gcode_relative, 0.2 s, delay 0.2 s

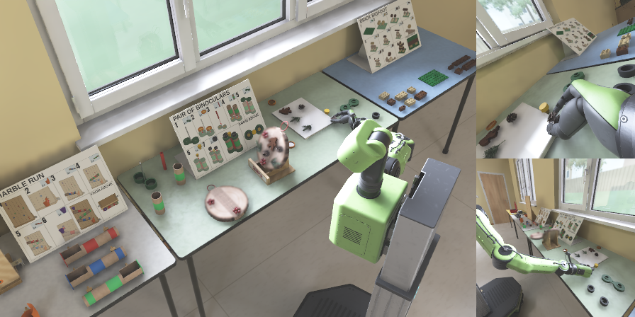R 465 -733 29, 89 6 -46, 7 -100 -1, 13, tips 15 27 124, 15 65 125, 7 44 69, -10 41 61. Base. Camera -182 912 1480, 43 -57 -70, -83 -56 -6

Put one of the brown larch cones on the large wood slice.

G91 G1 X0.9 Y0.1 Z4.0 A0.0 B0.0 C0.0 S0.0
M100 (thumb) 0.0 1.1 -0.1
M100 (index) 0.7 -1.7 -0.3
M100 (middle) 0.1 0.0 -1.4
M100 (ring) 0.0 1.0 -1.4
